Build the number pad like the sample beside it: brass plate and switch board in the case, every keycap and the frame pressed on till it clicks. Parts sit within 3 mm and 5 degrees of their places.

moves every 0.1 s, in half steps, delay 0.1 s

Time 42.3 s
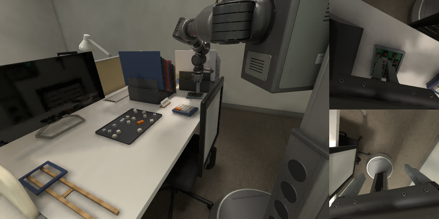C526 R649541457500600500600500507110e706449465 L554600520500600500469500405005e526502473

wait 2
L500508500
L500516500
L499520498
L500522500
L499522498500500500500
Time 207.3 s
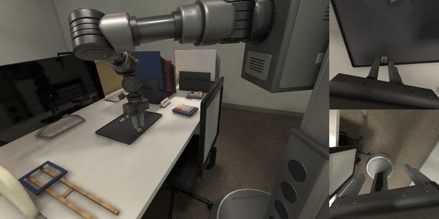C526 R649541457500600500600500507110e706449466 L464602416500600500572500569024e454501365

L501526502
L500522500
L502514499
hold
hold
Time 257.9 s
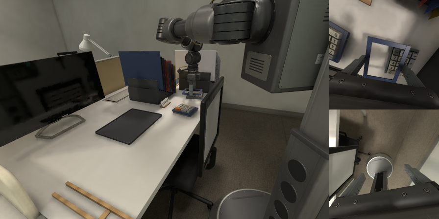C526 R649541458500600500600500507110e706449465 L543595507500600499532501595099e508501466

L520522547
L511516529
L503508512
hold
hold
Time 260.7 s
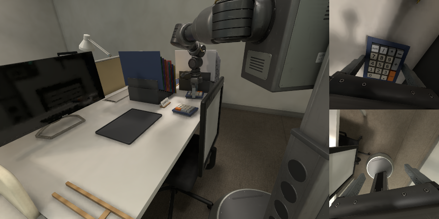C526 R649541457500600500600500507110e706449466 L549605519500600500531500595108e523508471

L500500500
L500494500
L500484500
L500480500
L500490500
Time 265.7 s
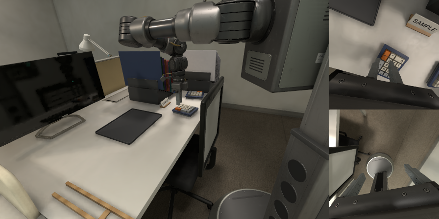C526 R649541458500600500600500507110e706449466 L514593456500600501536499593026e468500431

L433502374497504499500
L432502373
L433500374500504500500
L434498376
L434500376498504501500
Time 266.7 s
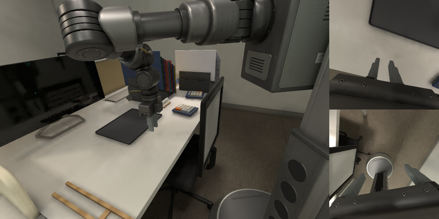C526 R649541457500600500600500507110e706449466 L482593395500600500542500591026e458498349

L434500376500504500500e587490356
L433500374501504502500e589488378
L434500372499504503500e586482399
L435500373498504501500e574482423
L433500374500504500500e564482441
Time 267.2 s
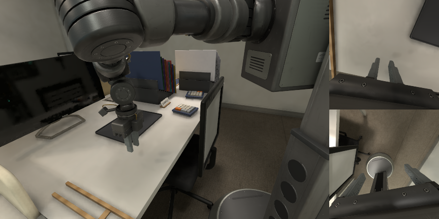C526 R649541457500600500600500507110e706449466 L465593364500600500544500590026e479494315

L435500378500504500500e547470461
L438506383498504501500e530466476
L443514394498504501500e508468497
L452524412e498482504
L462530432501502502500e491502508
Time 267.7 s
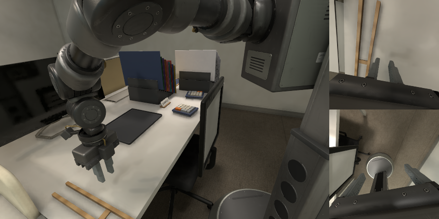C526 R649541457500600500600500507110e706449466 L450595336500600500547500588026e489488307

L476528454501502502500
L486522474
L494512490
hold
hold
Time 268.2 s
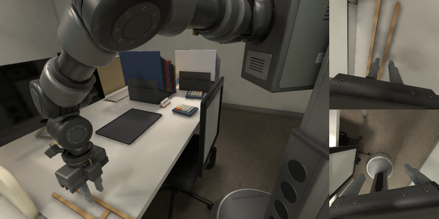C526 R649541457500600500600500507110e706449466 L445601327500600501548499588026e487489307

hold
hold
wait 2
L500512500
L500524500
L500534500
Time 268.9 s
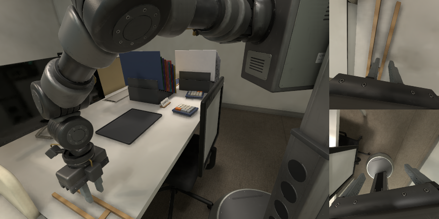C526 R649541457500600500600500507110e706449466 L445602327500600500548500588026e487490308

L500534500
L500524500
L500514500
hold
hold
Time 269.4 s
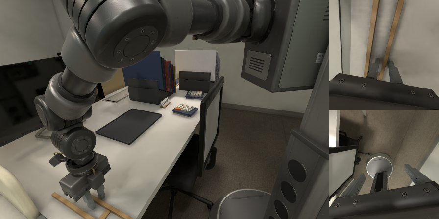C526 R649541457500600500600500507110e706449466 L445608327500600500548500588026e486495308

hold
L500500500500500500482
hold
hold
hold
hold
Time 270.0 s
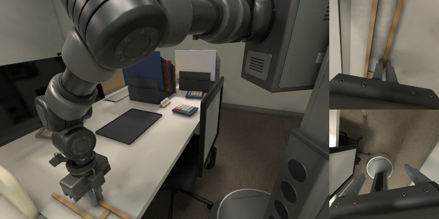C526 R649541457500600500600500507110e706449466 L445608327500600500548500588009e486495308

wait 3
L490500506
L477500512
L457500525
L442500532
L428500540
L421500543e446522557
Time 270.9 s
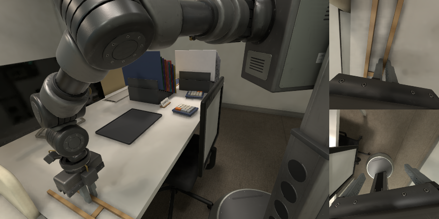C526 R649541457500600500600500507110e706449466 L438608331500600500548500588009e480496314

L417498545
L419498544
L426500539
L433500537
L449498527
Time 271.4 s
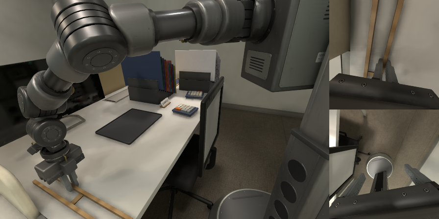C526 R649541457500600500600500507110e706449466 L419608342500600501548499588009e468501330

L462498519
L479500508
hold
hold
L501498502500500500517
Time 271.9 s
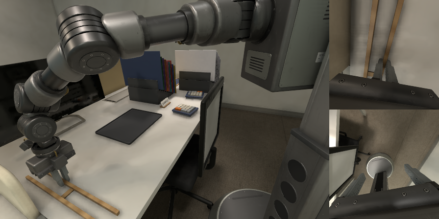C526 R649541457500600500600500507110e706449466 L411608346500600500548500588009e463503339

hold
hold
L500500500
hold
hold
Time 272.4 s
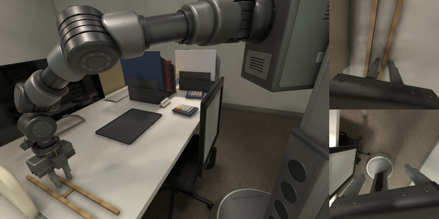C526 R649541457500600500600500507110e706449466 L411608346500600500548500588026e463503339

L500480500
L502458499
L512434500
L523420507e522448460
L546412514e534444446
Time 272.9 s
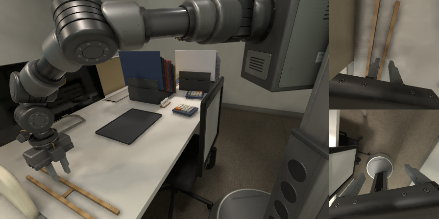C526 R649541457500600500600500507110e706449466 L412599346500600500548500588026e464498337

L564412519500500500540
L577424521500500500540
L576440523500500500540
L561460518500500500540
L541476512501500497540
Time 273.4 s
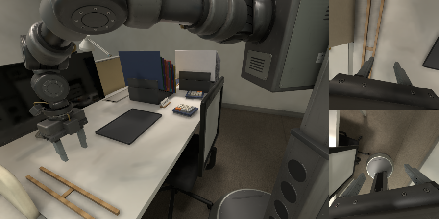C526 R649541457500600500600500507110e706449466 L427581351499600500548501588063e473484323

L519492507501500497539
L507498503
hold
hold
hold
hold
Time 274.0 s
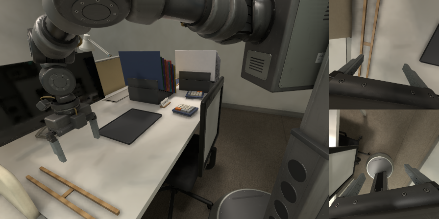C526 R649541457500600500600500507110e706449466 L431579352500600500548500588110e476482320

hold
hold
hold
hold
hold
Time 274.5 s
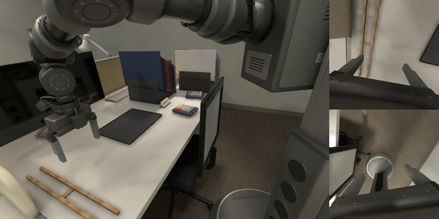C526 R649541457500600500600500507110e706449466 L431579352500600500548500588110e476482320

hold
hold
hold
hold
hold
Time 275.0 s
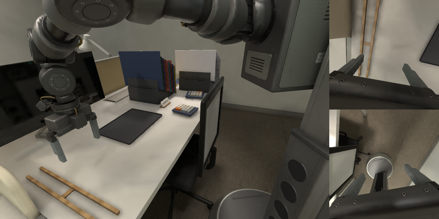C526 R649541457500600500600500507110e706449466 L431579352500600500548500588110e476482320

done
